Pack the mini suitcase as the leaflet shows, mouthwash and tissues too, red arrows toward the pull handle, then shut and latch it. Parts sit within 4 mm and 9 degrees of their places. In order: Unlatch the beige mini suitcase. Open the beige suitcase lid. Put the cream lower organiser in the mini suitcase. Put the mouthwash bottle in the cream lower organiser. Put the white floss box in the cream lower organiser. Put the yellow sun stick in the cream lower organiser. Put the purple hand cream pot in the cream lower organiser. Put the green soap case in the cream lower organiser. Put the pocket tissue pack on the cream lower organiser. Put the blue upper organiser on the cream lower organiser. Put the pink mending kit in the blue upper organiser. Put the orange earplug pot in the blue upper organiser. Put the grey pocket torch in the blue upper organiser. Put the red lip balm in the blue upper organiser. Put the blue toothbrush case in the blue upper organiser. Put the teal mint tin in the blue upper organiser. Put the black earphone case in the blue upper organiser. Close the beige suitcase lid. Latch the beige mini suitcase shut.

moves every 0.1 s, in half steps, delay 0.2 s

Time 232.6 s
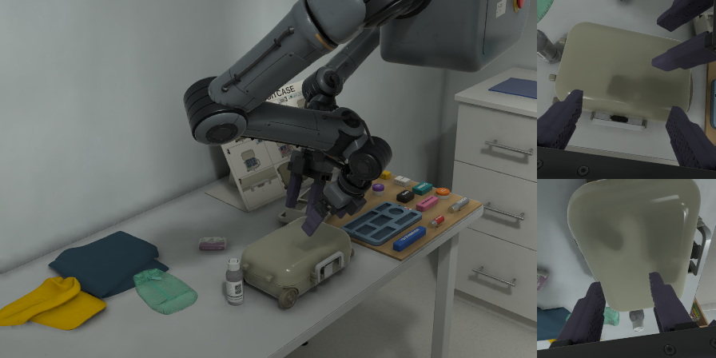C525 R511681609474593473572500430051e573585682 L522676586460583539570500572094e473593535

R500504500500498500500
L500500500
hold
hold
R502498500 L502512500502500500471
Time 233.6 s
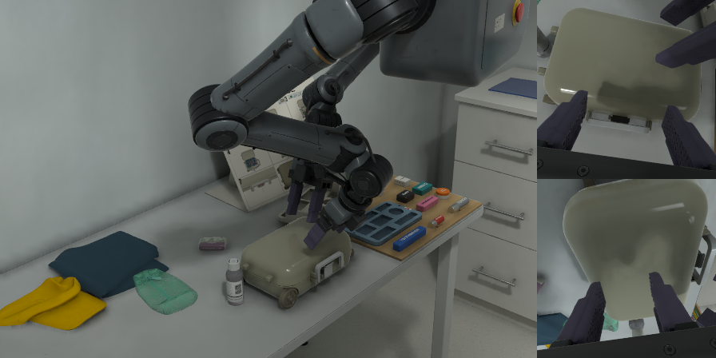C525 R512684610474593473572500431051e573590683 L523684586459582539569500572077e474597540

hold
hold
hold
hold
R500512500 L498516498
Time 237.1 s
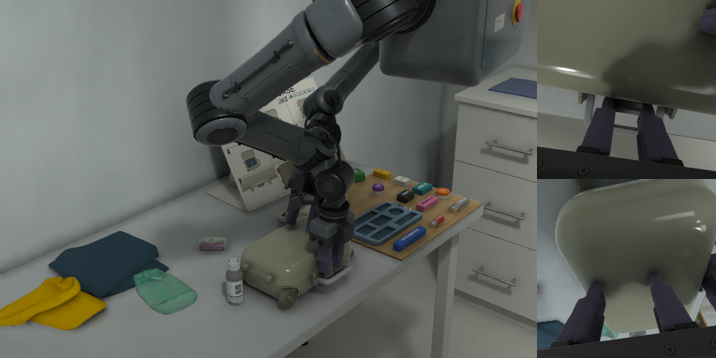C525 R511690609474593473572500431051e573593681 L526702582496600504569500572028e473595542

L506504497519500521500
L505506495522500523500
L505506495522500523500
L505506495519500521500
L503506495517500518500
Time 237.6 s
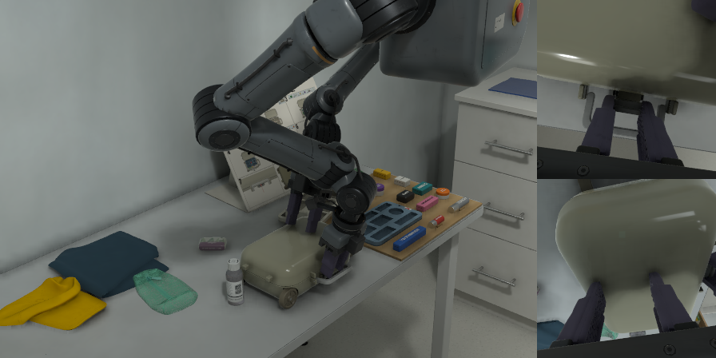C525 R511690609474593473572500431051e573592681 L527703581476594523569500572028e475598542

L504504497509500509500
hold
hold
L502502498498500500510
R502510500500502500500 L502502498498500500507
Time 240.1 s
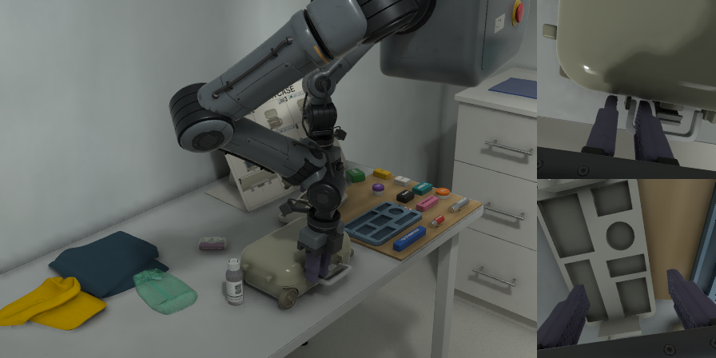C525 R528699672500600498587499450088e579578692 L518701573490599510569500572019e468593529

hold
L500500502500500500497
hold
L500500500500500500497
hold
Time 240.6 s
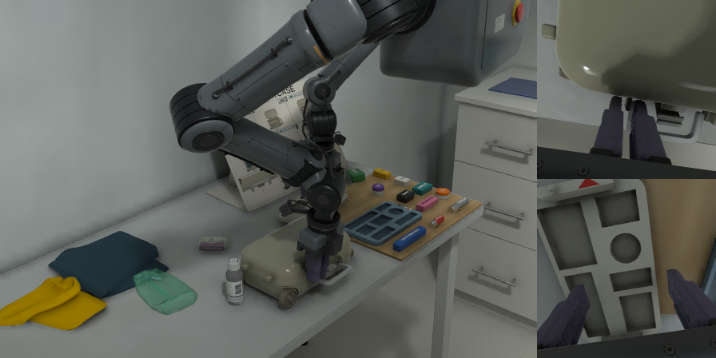C525 R528703673500600500587500451088e578581691 L518702573490599510569500572014e468593530

R500500498 L500500498500500500497
hold
L500500498500500500497
hold
hold
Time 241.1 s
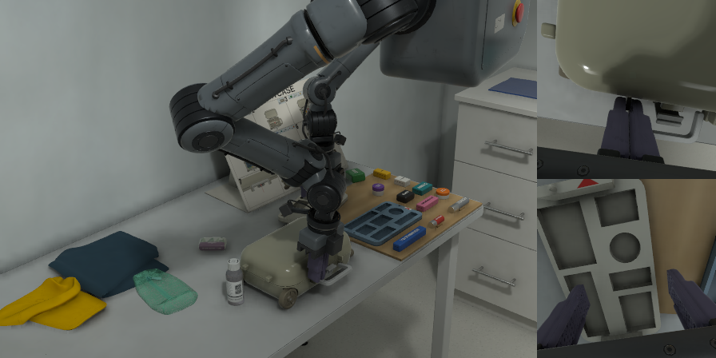C525 R528703673500600500587500451088e578581691 L518702573490599510569500572005e468593529

L500500500500500500507
L500498500500500500509
L500494500
L500486502
L498476502500500500500
L496468503498500498500
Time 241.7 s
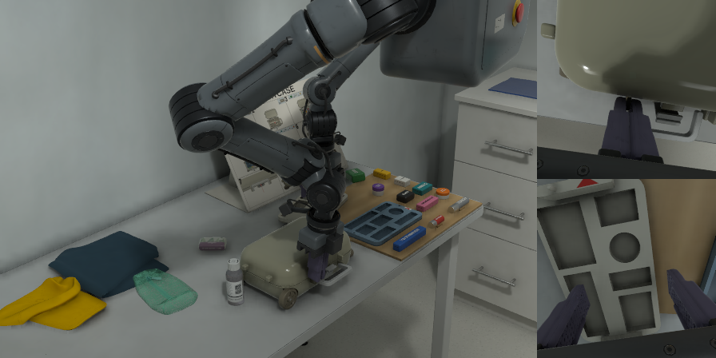C525 R528703673500600500587500451088e578581690 L518701573491599509569500572005e468593529

L493456507
L489444510498500498500
L484434515495500497500e482464513
L477428522495500497500e479456519
L470426531495500497500e477450522
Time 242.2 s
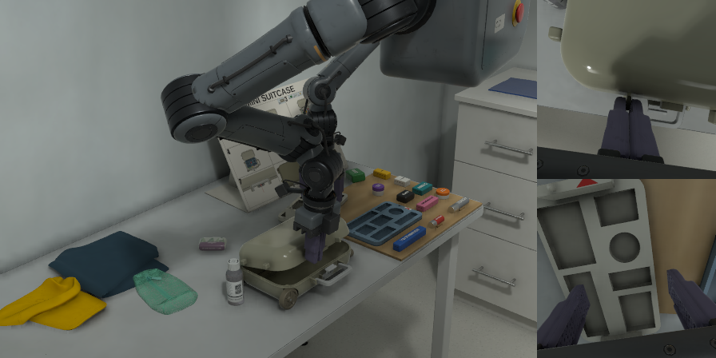C525 R528703673500600500587500451088e578581691 L516689574492599507569500572005e465589529

L463426538495500495500
L454428545495500495500
L447434552495500495500e480428527
L442442557495500495500e485424533
L437452564495500497500
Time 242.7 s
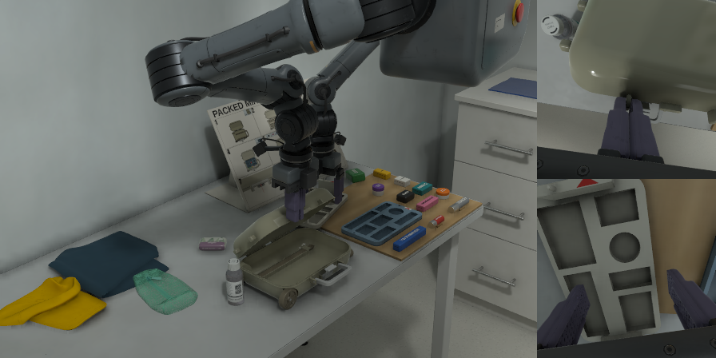C525 R528703673500600500587500451088e578581690 L506668584497600503569500572005e459575534

L435464564495500497500
L438478562497500494500e501456532
L436488562497500494500e503456536
L438496560497500496500
L445506553495500497500
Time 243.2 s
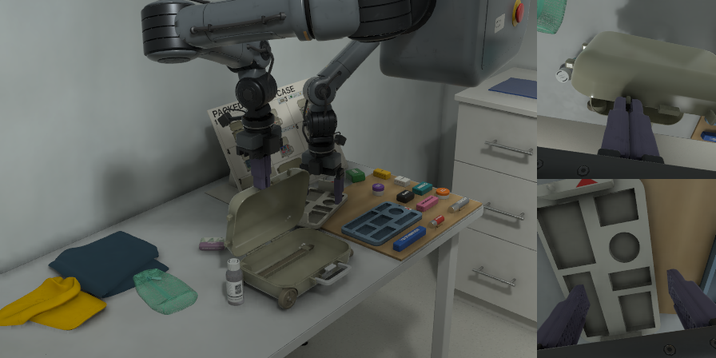C525 R528703673500600500587500451088e578581690 L489658601502600498570500572005e457559542

L452512547
L459516540498500498500
L466516531
L475514524500498498500
L482512517
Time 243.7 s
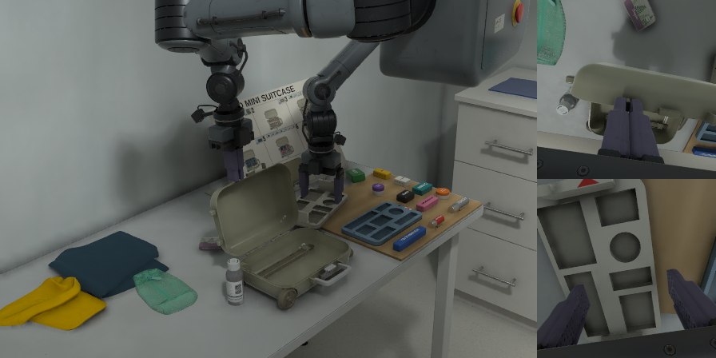C525 R528703673500600500587500451088e578581691 L475660614505600495570500572005e461557553

L487510510498500500500
L493506507498500500510
L498502502500500500508
L500500500
hold
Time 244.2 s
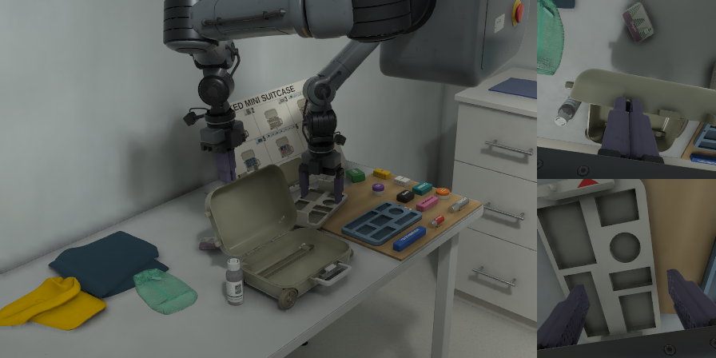C525 R528703673500600500587500451088e578581691 L471663618506600494569500572005e464559558

hold
hold
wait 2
R498516500500502500500 L498484500
R494532501 L497468496500502500507
R494536499 L489468467502514502500
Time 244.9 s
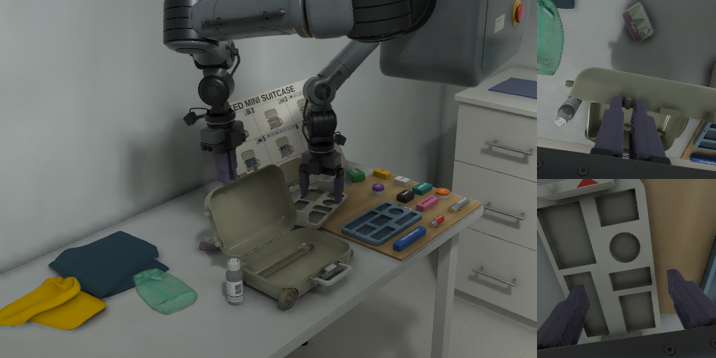C525 R528703673500600500587500451088e578581691 L471663618506600494569500572013e464559557

R498532500502500500482 L480478434505528503516
R502522498 L474494409507536505500
R500510498 L472506395511540508512e463480384
R500504500 L472512391520538511500e467480361
R500502500 L474520393528536512511
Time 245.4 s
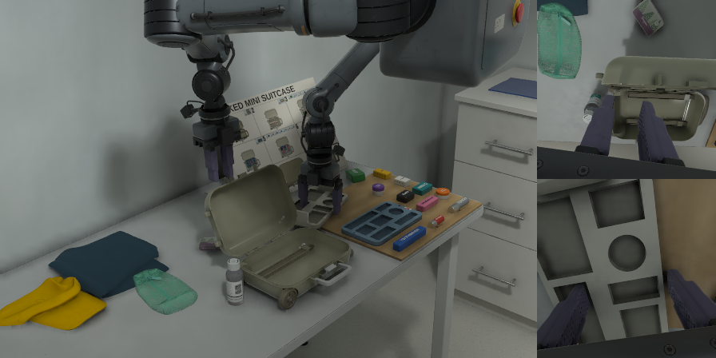C525 R527711673500600500587500450088e576586686 L467656605503600497581500558029e457553543

L489536400538534513500
L505550412546530513508
L520562428550524513500e554560318
L526564446550518513500e569568348
L526566454550514511503e565558391
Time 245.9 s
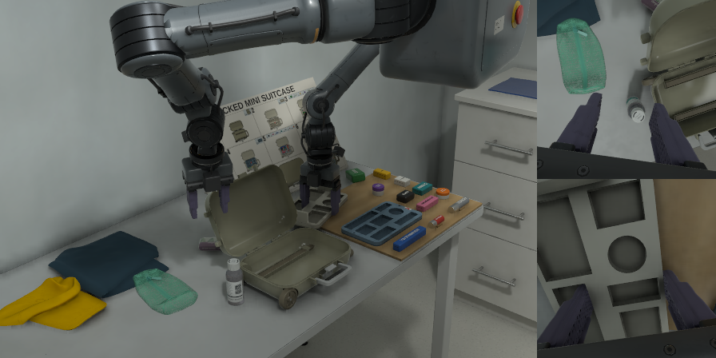C525 R527712673500600500587500450078e576587687 L463664577493596528596499527056e454555498

L524564458554512510500
L524562458558510512500
L526558458562506511500
L527556462566504508500
L524556474560504507500
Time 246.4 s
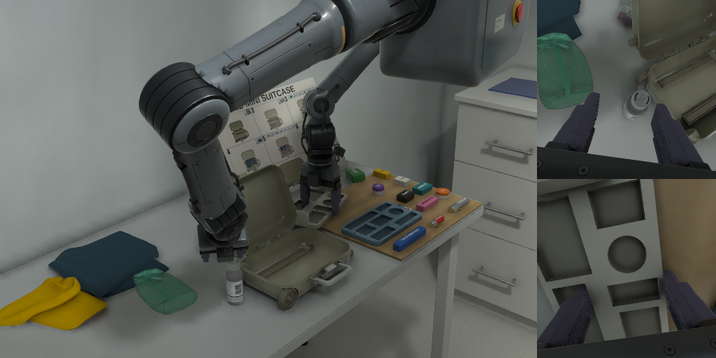C525 R528712673500600500587500450078e576586686 L470682564491570570599500514059e470571472

L521556495547504505500
L517550508533502503500e577612539
L513540516516502502500e557574530
L505528518504500499500
L498512512
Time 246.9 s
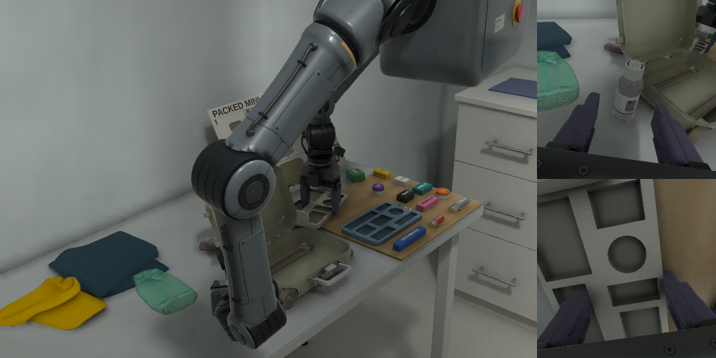C525 R528712673500600500587500450078e575586686 L475696559490529595599501510059e485601479

hold
hold
hold
R500482500
R502462498
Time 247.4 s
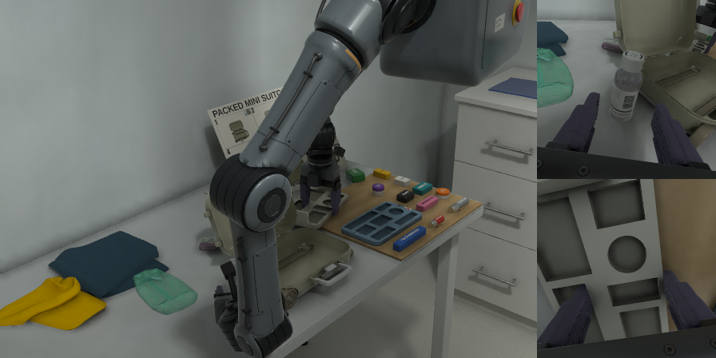C525 R528712673500600500587500450078e575586686 L475700561490528596599500510059e489606482

R509444493
R524436482500502500500
R551452460500506500500e541472528
R578478438500506500500e548488521
R592490426498506500500e552502512
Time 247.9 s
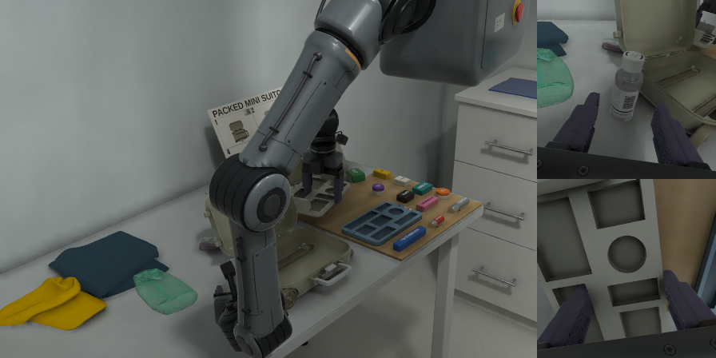C525 R530701671500600501586500450078e581580692 L475700561490528596599500510059e489606482

R590492422498508500500e548506507
R570492413500508500500
R544492402500508498500
R495496400500508498500
R449498402500508500500e421542457
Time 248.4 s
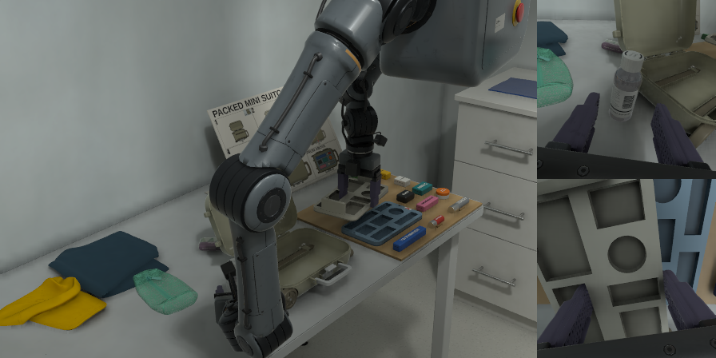C525 R552696651500600501583501444078e592580695 L476700561490528596599500510059e488606482

R424498408500508500500e407538447
R418500413500508500500e408534437
R421500415500508500500e413532430
R419500415500506500500e418528425
R419498415500506500500e424522420
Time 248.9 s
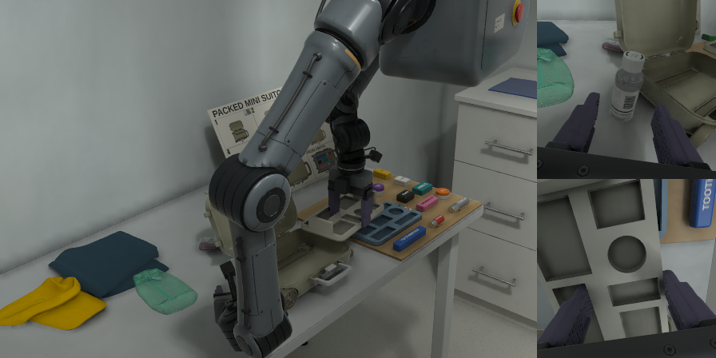C525 R540696624500600500578500437078e573591682 L475700561490528596599500510059e488606482

R419498417500506500500e431516417
R426500422500506502500e440512420
R437500432500506502500 L500500500
R457506454500504500500
R474510476500502500500
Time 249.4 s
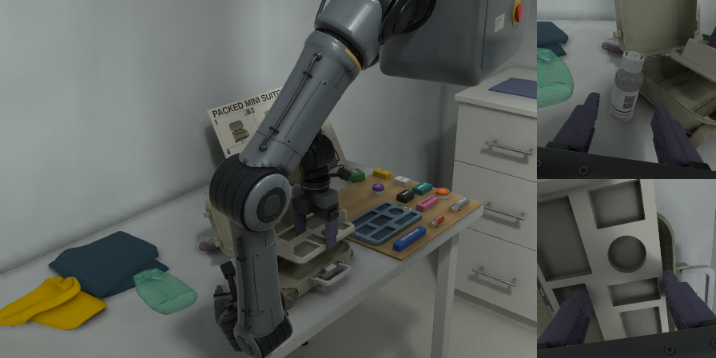C525 R518696601500600500574500432078e552597660 L475700561490528596599500510059e488606482

R489508492
hold
hold
hold
hold
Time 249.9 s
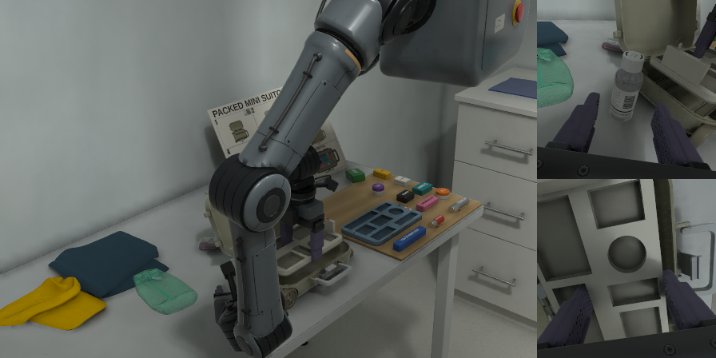C525 R511698594500600500572500431078e548598651 L475700561490528596599500510059e488606482

R500512500
R500526500
R502536500500502500500
R500538500500502500500
R500534500
R500524500
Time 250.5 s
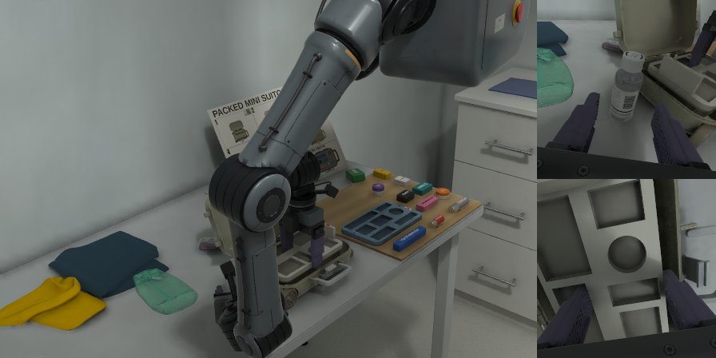C525 R511703594500600500572500430078e549600649 L475700561490528596599500510059e488606482

R500512500
hold
hold
hold
R498502500
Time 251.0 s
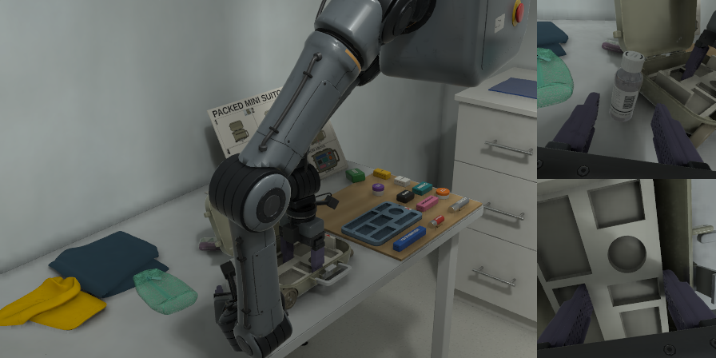C525 R512708594500600500572500430078e549602646 L475700561490528596599500510059e488606482

R498504500
R500506500
R500506500500500500510
R500502500500500500504
R500500500
hold
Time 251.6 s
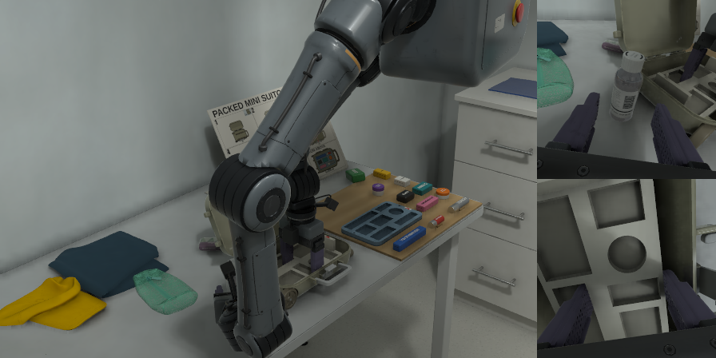C525 R511710594500600500572500430078e549602646 L475700561490528596599500510059e488606482

hold
hold
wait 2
R500482500 L498504516
R500460500 L495508533502500500500
R501438506e490474528 L494510543
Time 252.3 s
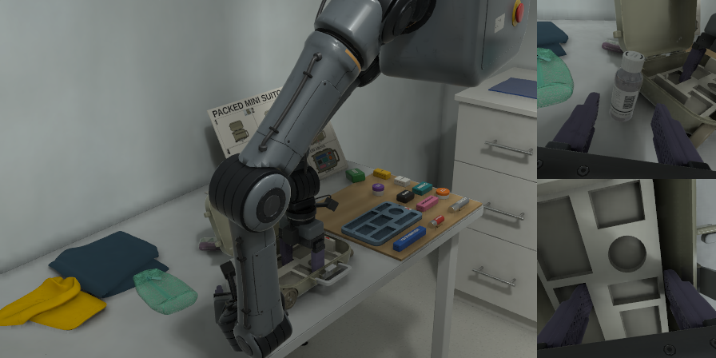C525 R511710594500600500572500430082e550603646 L475700561490528596599500510059e488606482

R508428515500500500496 L496512543
R531446546 L496510539
R557474583500500498493 L499510533500500500468
R570490605 L501508522
R573498609e575476596 L501502510
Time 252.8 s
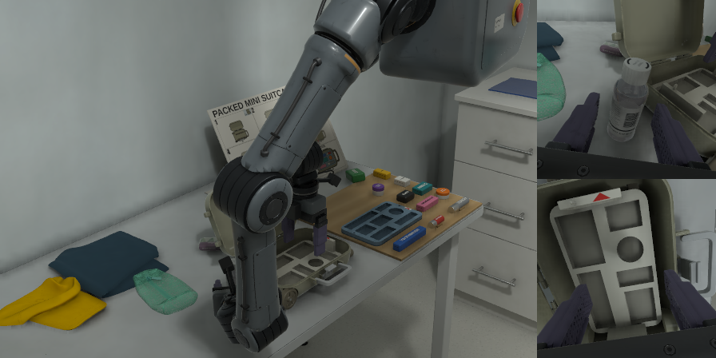C525 R514695599500600500572500430082e550597657 L474702571490527596600500510059e489610489

R573502609500498500496e582470589 L498500500
R572502607500498500493e589468582
R575504608e593466571
R573506609e596464563
R570506607e597460552
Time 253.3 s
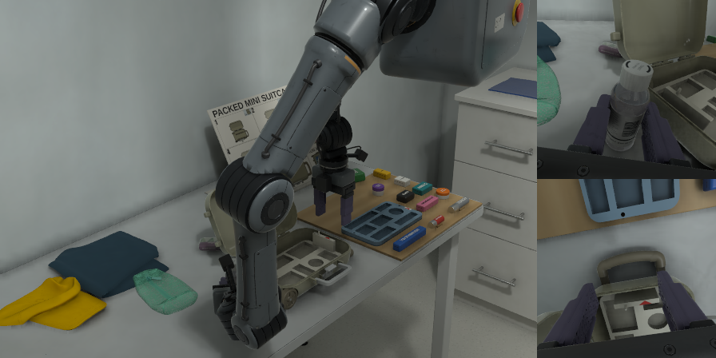C525 R534694628500600500572500431068e572590682 L474703574490527596600500510037e490611491

R572508607500500500496e597460542
R573508609e596458534
R573508609e591460525
R571508609e584460518
R570508607500500500496e576462511
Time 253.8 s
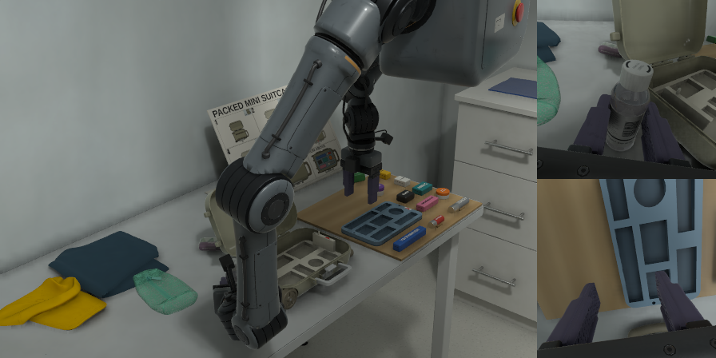C525 R554696659501600500572500431064e599579696 L474703574490527596599500510037e490611491

R570506607e570466506
R572508607500500500497e561470501
R572508607e550474499
R570508607e538478498
R561510596
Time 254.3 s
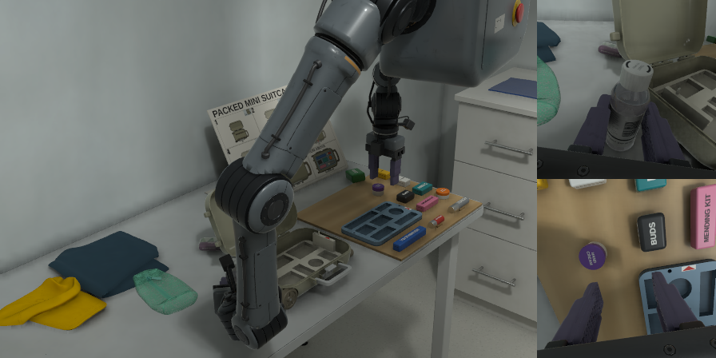C525 R574698689500600500572500431057e620569699 L474703574490527596600500510037e490611491

R552516577
R533524548
R513528522
R503520506
hold
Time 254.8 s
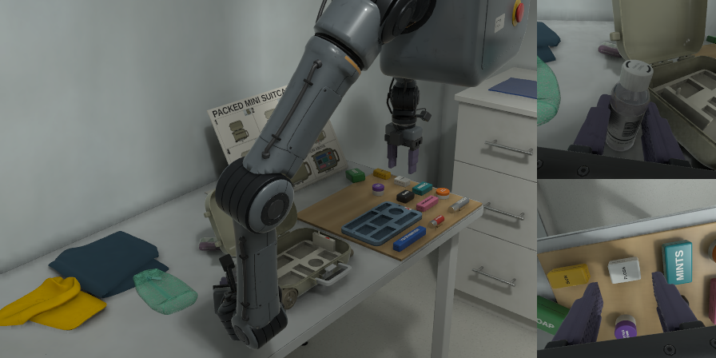C525 R590702712500600500572500431057e625567698 L474703574490527596599500510037e490611491

hold
hold
L500482500
L500460500
L498438500
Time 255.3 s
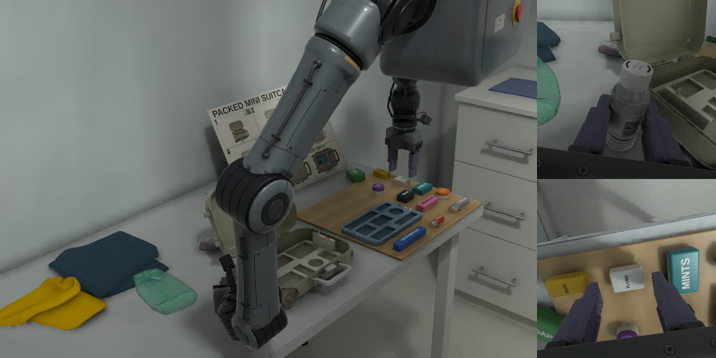C525 R590704713500600500572500431057e624569698 L474703574490527596600500510037e490611491

L498428502496500499500
L503440508475502498500
L512460514453504495500
L521482519436506493500
L527502518428508494500
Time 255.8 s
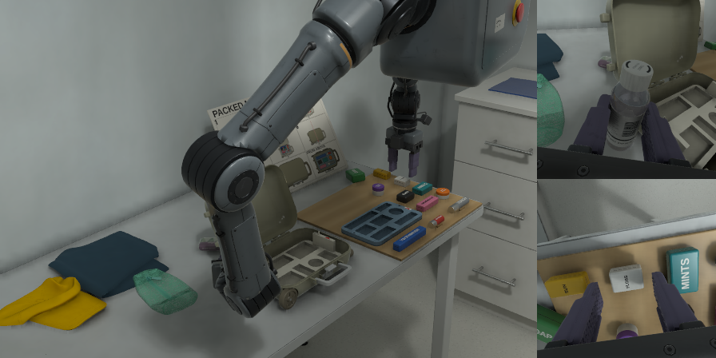C525 R590704713500600500572500431057e624569698 L474688575490535593599500510037e477594481

L529510518426510495500e449450552
L527510520426514495500e443462595
L523508521427518501500e447474631
L523506521430522504500e461488663
L524506525432526506500e481494687
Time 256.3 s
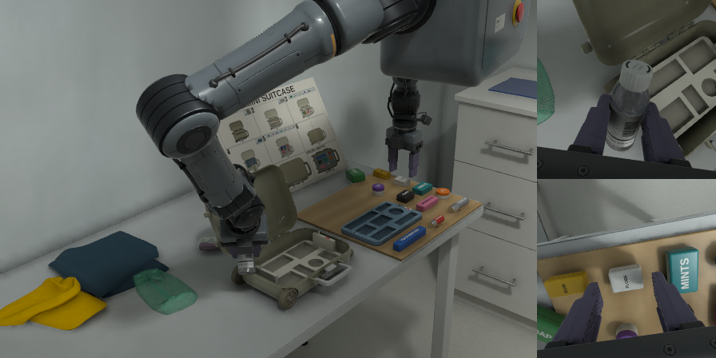C525 R590704713500600500572500431057e624569698 L481688580499585553600499502037e462576490

L525502531435534510500
L528498538442544515500
L533496546450554517500
L533502548462562516500
L532512550477564511500
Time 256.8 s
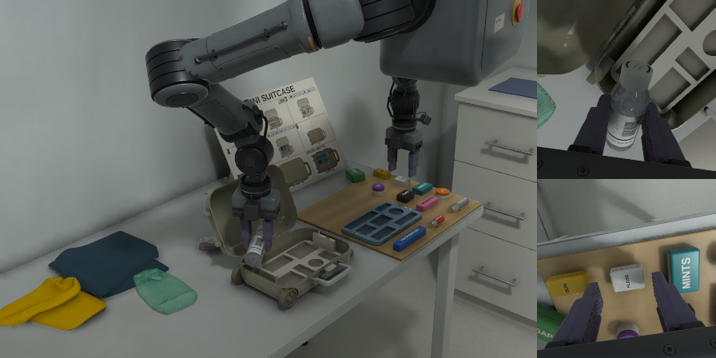C525 R590704713500600500572500431057e624569698 L488689587497600495596501471037e460575538

L522528537489550508500
L511546519497524505500
L505550507500508500500
L503544504
L500528502
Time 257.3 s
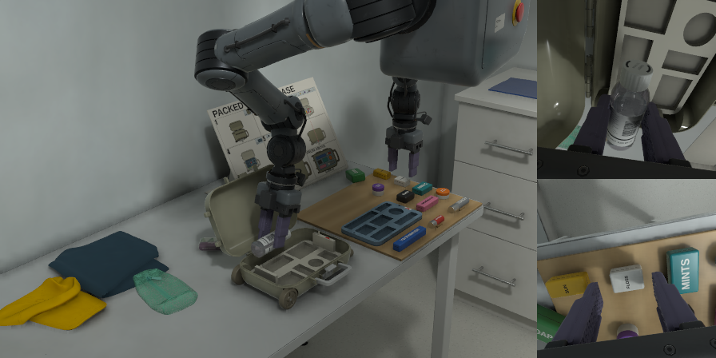C525 R590704713500600500572500431057e624569698 L494695597481596480572500431037e476579566

hold
hold
L500500500
hold
L502506500
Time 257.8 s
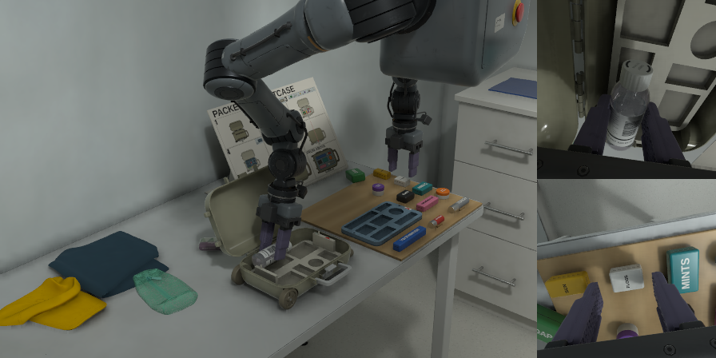C525 R590704713500600500572500431057e624569698 L494701597481596481571500430037e479583566

L502512500500498500500
L502516498e507520491
L502516498e506526487
L502516498
L500514500
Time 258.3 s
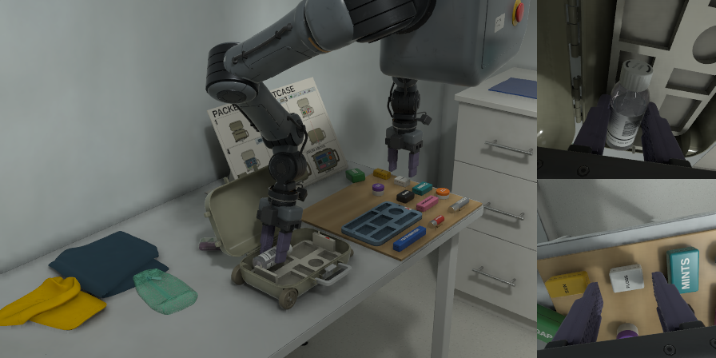C525 R590704713500600500572500431057e624569698 L494704597481596481572500431037e480585565

L500508502
hold
hold
L498500500500500500510
L498500500500500500506
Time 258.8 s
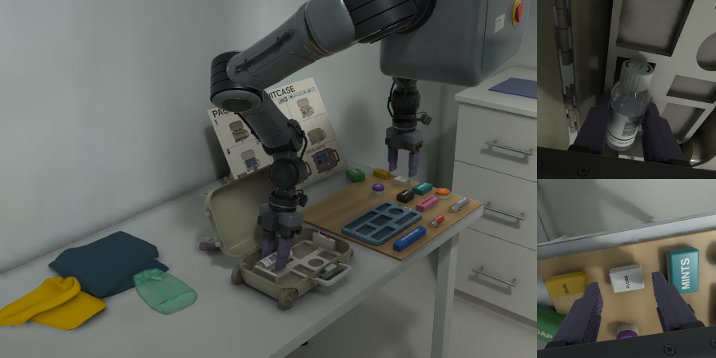C525 R590704713500600500572500431057e624569698 L495707597481596481572500431037e482588565

L500498500
hold
hold
hold
hold
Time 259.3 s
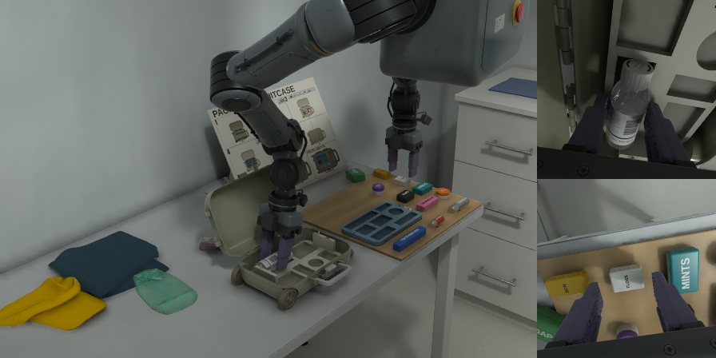C525 R590704713500600500572500431057e624569698 L495706597481596481572500431043e481588565

hold
R500510500 L500482500
R500522500500502502500 L500462500
R500524498 L498440500
R500520498500500500476 L500424498
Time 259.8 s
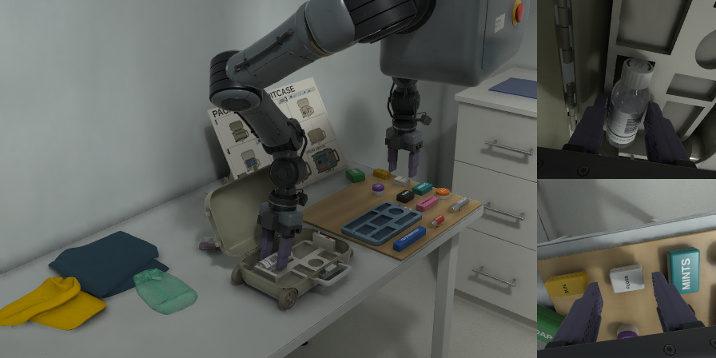C525 R590705713500600500572500431057e623570698 L495705597481596481572500431043e481587564

R500514500 L497416496
R500508502 L493422483
L482446446
L466474406500498500500
L455492385498488500500
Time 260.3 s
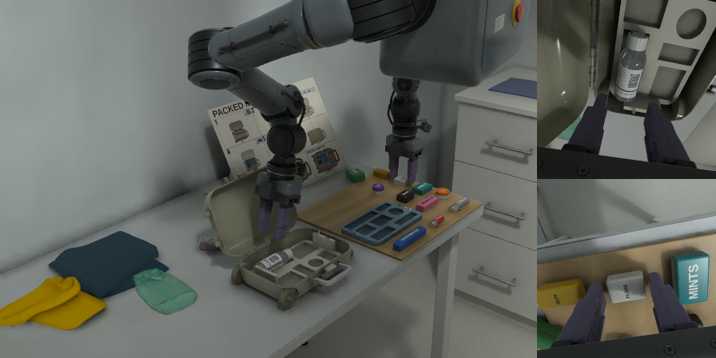C525 R590710713500600500572500430043e621573697 L494685595481596481572501431043e471576561

L455498389498474498500
L463500411498454498500
L469500430496436499503
L475502451496428499500
L478502463498426498500
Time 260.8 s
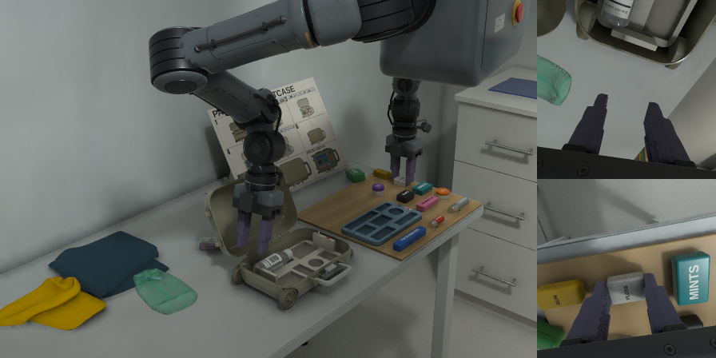C525 R590710713500600500572500430039e621573697 L483681568486596477585500447043e459571537

L481500470498426498500
L484500474498428498503
L485500480498428498500
L485500484496426499500
L485500484495426497500
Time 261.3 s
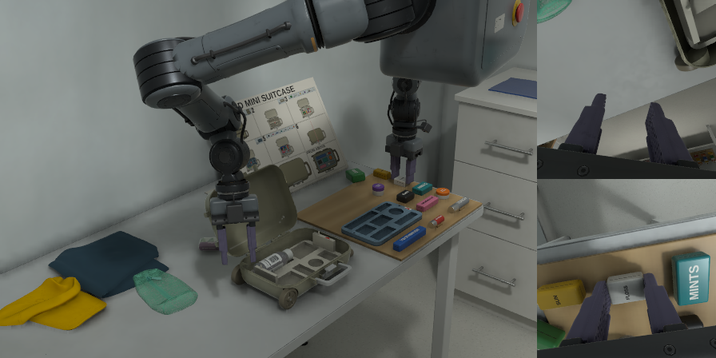C525 R590710713500600500572500430039e621573697 L478681558507596471599498515046e456572522

L486500486498428498500e501498451
L486500488498428498503e503496451
L486500490498428498500
L484502490498428498500
L484504490498426498500
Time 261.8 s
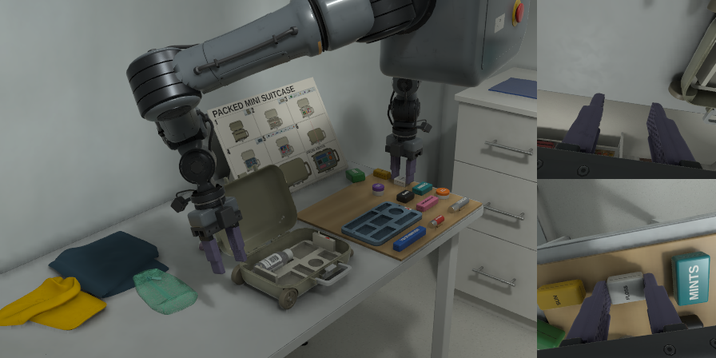C525 R590710713500600500572500430039e621573697 L474681554526594481565497576049e457572509

L487506492498426498500
L487508494500428498500
L487510496500430498500
L490510498500432498500
L494512501500442498500
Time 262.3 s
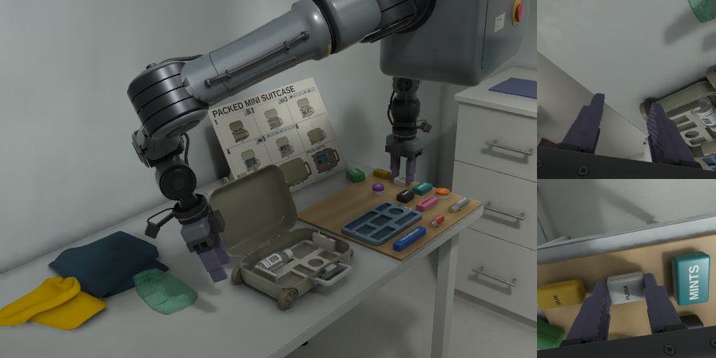C525 R590710713500600500572500430039e621573697 L469682551535594501499499600049e460574493

L496514501500452498500
L499516504502452500500
L499516504502450500500e516504469
L498516502502458498500e513502476
L498512502502470500500e508502485
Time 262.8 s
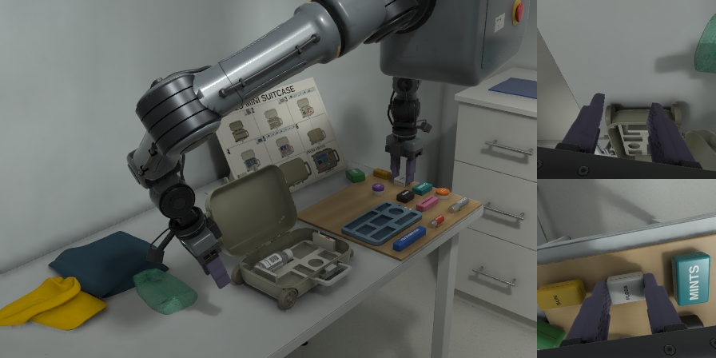C525 R590710713500600500572500430039e621573697 L468686552531593520447500585049e465576483

L498506502500484500500
hold
hold
hold
R500484498
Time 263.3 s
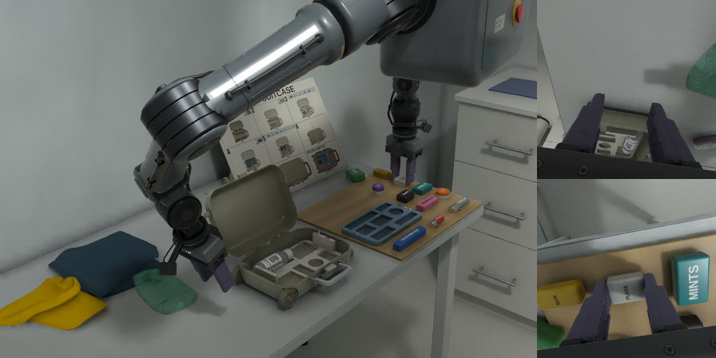C525 R590710713500600500572500430039e621573697 L467689552526593527428500569049e467576479

R499464496
R495444491
R486436476
R466454444
R447480413e486496504 L500500498
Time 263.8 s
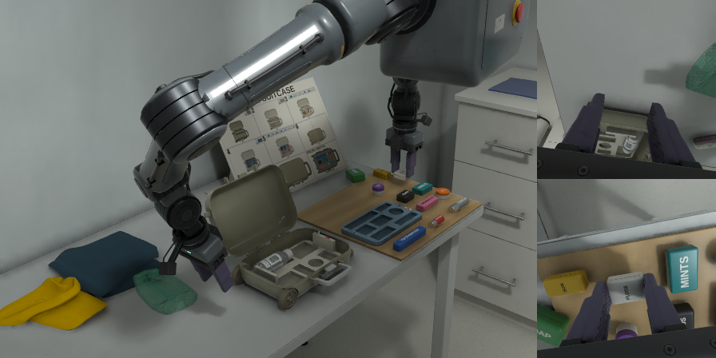C525 R589703712500600500572500430039e625568698 L467689552526593527428500569049e467576479

R438494398e468510505
R438494398e462518504
R441494400e456522502
R441494400e448526502
R440494398e437532497
